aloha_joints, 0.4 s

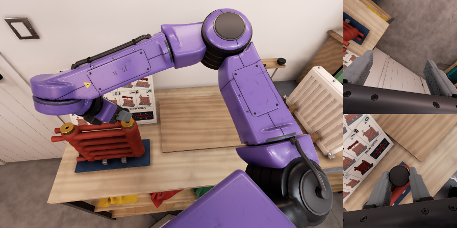R joints 119 16 74 101 50 133 96, 459 -80 302, 21 -48 -85, -92 -40 0, 35. L joints 169 2 -19 86 33 -100 12, 469 372 460, 0 0 -100, 0 100 0, 94. Torso joints 835. Base. Head -33 52. Camera 114 -41 694, 52 -34 -78, -54 -84 0
[2.956, 0.026, -0.330, 1.506, 0.574, -1.745, 0.205, 1.00, 2.077, 0.281, 1.298, 1.768, 0.866, 2.315, 1.674, 0.37, 0.835, 0.000, 0.000, 0.000, -0.574, 0.902]

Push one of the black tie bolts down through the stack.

[2.951, 0.028, -0.330, 1.502, 0.573, -1.746, 0.204, 1.00, 2.006, 0.277, 1.286, 1.783, 0.834, 2.274, 1.736, 0.25, 0.835, 0.000, 0.000, 0.000, -0.572, 0.901]
